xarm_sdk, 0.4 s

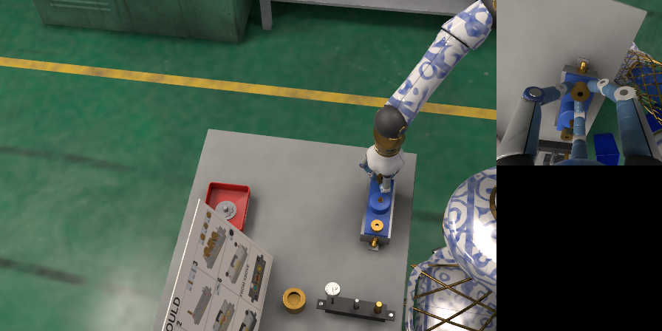R 379 -80 74, 0 0 -100, -96 29 0, 24, tips 0 -20 146, 20 11 146, -15 9 146. Base. Camera 417 793 1558, 17 -50 -85, -98 -19 -9
arm.set_servo_cartesian([379.5, -79.6, 74.0, 179.8, 0.1, -107.0])
arm.set_gripper_position(144)
arm.move_thumb(0.0, -19.8, 146.3)
arm.move_index(19.9, 11.2, 146.0)
arm.move_middle(-14.8, 9.2, 145.9)
base.move(0.0, 0.0, 0.0)

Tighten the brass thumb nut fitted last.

arm.set_servo_cartesian([380.8, -81.9, 73.6, 179.8, -0.2, -157.2])
arm.set_gripper_position(54)
arm.move_thumb(0.0, -10.9, 142.3)
arm.move_index(9.4, 6.3, 141.9)
arm.move_middle(-5.9, 2.3, 140.9)
